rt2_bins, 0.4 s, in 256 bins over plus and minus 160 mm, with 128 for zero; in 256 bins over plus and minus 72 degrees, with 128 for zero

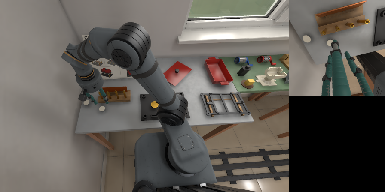R 372 378 927, 0 1 -100, 48 -88 0, 56. Base. Head -4 58. Camera 8 164 1519, 53 -4 -85, -7 -100 0

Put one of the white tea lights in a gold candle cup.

0 127 139 107 128 128 164 144 128 128 128 128 128
